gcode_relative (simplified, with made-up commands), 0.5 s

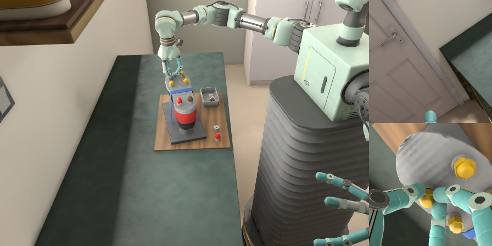R 548 -381 214, -1 0 -100, -27 96 1, 12, tips 0 -16 147, 8 8 144, -3 14 144. L 357 477 370, 89 -45 -7, -45 -89 -2, 142, tips 0 82 147, 71 -41 147, -71 -41 147. Base. Camera 679 778 927, -11 -75 -65, -98 20 -6

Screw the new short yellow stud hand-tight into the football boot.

T1 G91 G1 X0.4 Y1.7 Z0.8 A-0.1 B0.1 C-59.3 S0.3
T1 M100 (thumb) 1.0 0.9 -0.4
T1 M100 (index) -1.4 -0.7 -1.6
T1 M100 (middle) -2.0 1.7 1.5
T2 G91 G1 X0.0 Y1.5 Z-0.6
M100 (base) 0.2 0.1 0.0
